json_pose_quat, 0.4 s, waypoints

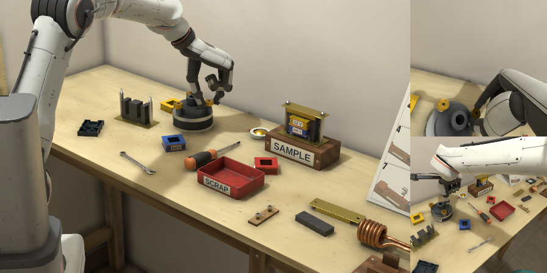R 644 -422 86, 1 0 -100, 29 -96 0, 10, tips 22 44 177, 22 88 178, 9 62 105, -14 57 94, -31 56 85. Base. Camera -1066 -263 799, 90 -8 -43, -8 -100 1
{"arm": {"position": [0.644, -0.422, 0.086], "rotation": [0.001, 0.989, 0.145, 0.003], "gripper": 0.010, "thumb": [0.022, 0.044, 0.177], "index": [0.022, 0.088, 0.178], "middle": [0.009, 0.062, 0.105], "ring": [-0.014, 0.057, 0.094], "little": [-0.031, 0.056, 0.085]}, "base": [0.000, 0.000, 0.000]}

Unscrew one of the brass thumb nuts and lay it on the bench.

{"arm": {"position": [0.643, -0.422, 0.086], "rotation": [0.000, 0.946, 0.323, 0.004], "gripper": 0.000, "thumb": [0.023, 0.057, 0.173], "index": [0.024, 0.076, 0.174], "middle": [0.009, 0.061, 0.098], "ring": [-0.014, 0.057, 0.087], "little": [-0.029, 0.057, 0.079]}, "base": [0.000, 0.000, -0.001]}
